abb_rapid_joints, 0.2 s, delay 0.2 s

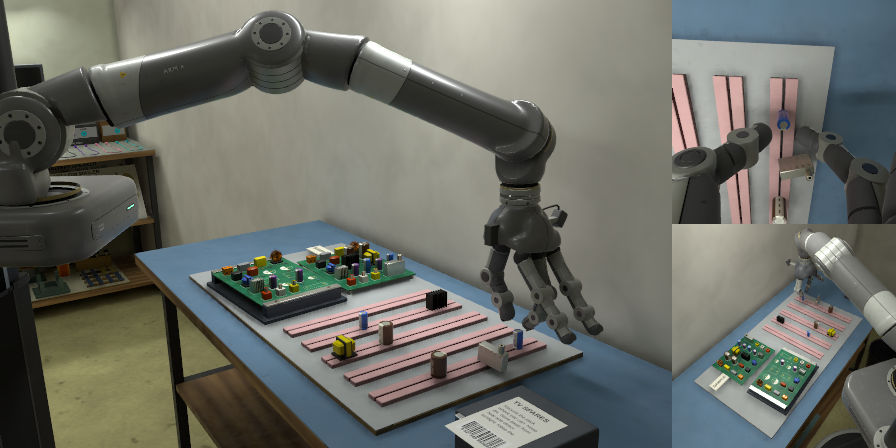R joints -17 71 -36 52 14 77 22, 799 9 878, 2 -3 -100, 55 -83 4, 23, tips 0 -24 175, 30 119 162, 0 22 178, -30 123 159. Torso joints 800. Base. Camera 580 -985 1301, -6 96 -27, 100 5 -3
MoveAbsJ [-16.7,70.7,-36.4,52.4,14.4,76.6,21.6], vmax, fine, tool0;
g_MoveTo 23.1;
Set_thumb [0.0,-24.2,175.4];
Set_index [30.3,118.7,162.2];
Set_middle [0.0,22.3,178.2];
Set_ring [-30.3,122.9,158.7];
Set_torso [799.9];
Set_base [0.0,0.0,0.0];

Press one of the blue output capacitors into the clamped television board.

MoveAbsJ [-16.8,70.8,-36.3,52.9,14.9,75.6,21.8], vmax, fine, tool0;
Set_thumb [0.0,-24.6,175.5];
Set_index [30.3,124.4,156.5];
Set_middle [0.0,21.9,177.6];
Set_ring [-30.3,124.8,156.8];
Set_base [-0.1,0.0,0.0];
